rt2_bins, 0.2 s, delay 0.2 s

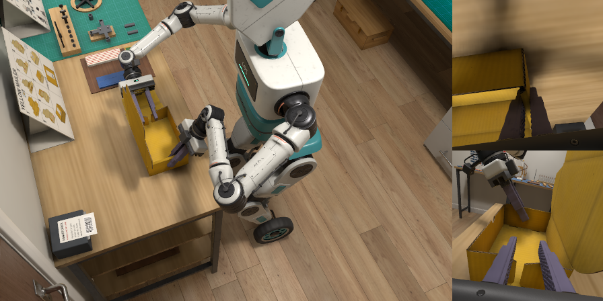R 469 -97 71, -9 96 -25, 99 11 6, 39. L 435 93 47, 61 5 -79, -10 99 -2, 9. Base. Camera 551 904 1424, -20 -49 -85, -95 30 5

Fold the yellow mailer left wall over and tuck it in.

0 126 128 136 129 128 128 230 128 126 132 128 128 128 244 128 128 128
